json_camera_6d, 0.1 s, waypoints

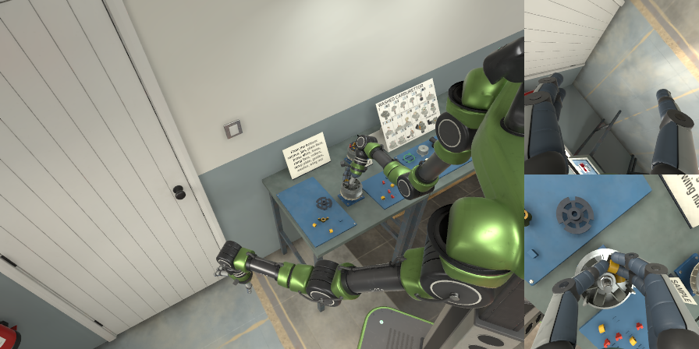R 433 29 1627, -21 52 83, 10 -83 55, 6, tips 0 -12 145, 12 8 146, -12 13 147. L -114 424 1260, -29 51 81, 86 52 -1, 126, tips 0 75 145, 12 -74 147, -12 -74 147. Base. Camera 2184, -15 -69 -71
{"right": {"position": [0.433, 0.029, 1.627], "rotation": [-0.972, -0.198, -0.122, 0.100, -0.830, 0.549], "gripper": 0.006, "thumb": [0.000, -0.012, 0.145], "index": [0.012, 0.008, 0.146], "middle": [-0.012, 0.013, 0.147]}, "left": {"position": [-0.114, 0.424, 1.260], "rotation": [0.425, -0.691, 0.585, 0.857, 0.516, -0.014], "gripper": 0.126, "thumb": [0.000, 0.075, 0.145], "index": [0.012, -0.074, 0.147], "middle": [-0.012, -0.074, 0.147]}, "base": [0.000, 0.000, 0.000]}

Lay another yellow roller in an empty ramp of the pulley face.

{"right": {"position": [0.434, 0.033, 1.631], "rotation": [-0.973, -0.193, -0.124, 0.094, -0.830, 0.550], "gripper": 0.002, "thumb": [0.000, -0.011, 0.145], "index": [0.012, 0.009, 0.146], "middle": [-0.012, 0.011, 0.146]}, "left": {"position": [-0.113, 0.424, 1.260], "rotation": [0.425, -0.691, 0.585, 0.857, 0.516, -0.013], "gripper": 0.126, "thumb": [0.000, 0.075, 0.145], "index": [0.012, -0.074, 0.147], "middle": [-0.012, -0.074, 0.147]}, "base": [0.000, -0.001, 0.000]}
